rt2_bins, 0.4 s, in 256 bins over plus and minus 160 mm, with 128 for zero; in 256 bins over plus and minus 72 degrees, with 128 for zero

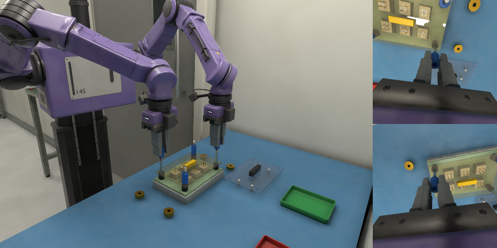R 503 19 129, 0 0 -100, -16 99 0, 17. L 569 186 130, 0 0 -100, -15 99 0, 17. Base. Camera 1050 -369 457, -70 62 -35, 66 75 1

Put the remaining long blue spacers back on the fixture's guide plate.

0 128 128 120 128 128 128 225 128 128 120 128 128 128 225 128 128 128
